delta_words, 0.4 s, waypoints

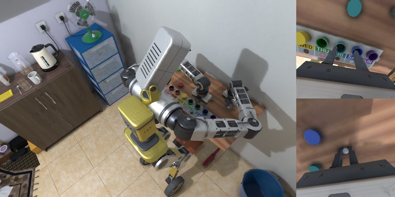R 381 1033 692, 0 100 0, 53 0 -85, 19. L 193 984 691, 0 100 0, 68 0 -73, 51. Base. Camera 1047, -12 78 62, 99 15 0

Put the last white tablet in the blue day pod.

R left 11 up 45 near 3 close 3 L right 17 up 11 away 90 ccw 1 B500500500
